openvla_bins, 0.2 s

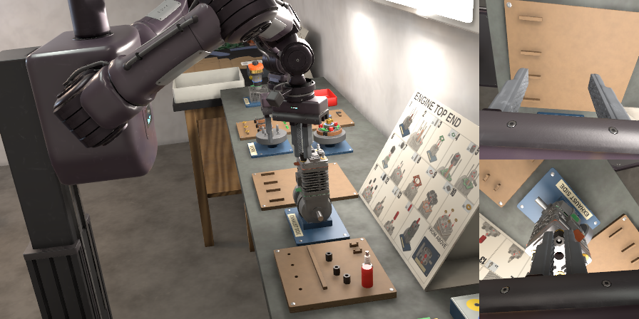R 137 -18 1179, 11 92 37, -83 -12 54, 11. L 122 -62 1456, 11 92 37, 99 -13 4, 69. Base. Camera 630, -11 -92 -38

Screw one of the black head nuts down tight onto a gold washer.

128 128 128 137 198 155 60 128 128 128 128 128 128 161 128 128 128
